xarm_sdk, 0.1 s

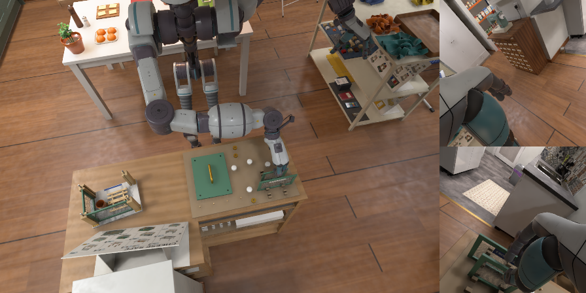R 679 337 163, 0 0 -100, 100 9 0, 13, tips 22 41 154, 33 75 155, 9 75 154. L 267 739 410, 0 1 -100, -38 -92 -1, 119, tips 22 14 152, 30 -130 154, 6 -130 154. Base. Camera 1173 58 1210, -52 3 -86, 12 99 -4
right.set_servo_cartesian([679.4, 337.1, 162.7, 180.0, 0.1, 95.3])
right.set_gripper_position(94)
right.move_thumb(21.6, 41.3, 153.6)
right.move_index(33.3, 74.6, 154.8)
right.move_middle(8.8, 75.1, 154.3)
left.set_servo_cartesian([266.6, 739.1, 409.6, -179.5, 0.4, -22.3])
left.set_gripper_position(850)
left.move_thumb(21.5, 13.6, 151.9)
left.move_index(29.9, -129.6, 153.6)
left.move_middle(5.8, -130.1, 154.5)
base.move(0.0, 0.0, 0.0)

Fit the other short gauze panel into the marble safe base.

right.set_servo_cartesian([683.8, 336.7, 141.7, 180.0, 0.1, 95.2])
right.set_gripper_position(93)
right.move_thumb(21.7, 41.3, 153.6)
right.move_index(33.3, 74.7, 154.8)
right.move_middle(8.8, 75.2, 154.3)
left.set_servo_cartesian([267.1, 739.4, 409.4, -179.5, 0.4, -22.3])
base.move(0.0, 0.1, 0.0)
